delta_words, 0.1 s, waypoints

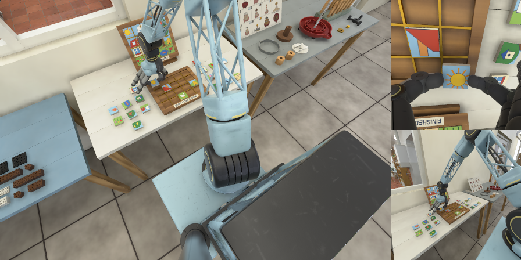R -246 753 711, -15 99 3, -85 -11 -52, 39, tips 0 -33 158, 30 112 167, 0 30 160, -30 114 166. Camera 803, 0 89 46, 100 0 0

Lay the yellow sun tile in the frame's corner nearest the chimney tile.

R left 1 down 13 near 1 tipaway 1 tipright 1 close 14t500503499i500499500m500496498r500504497
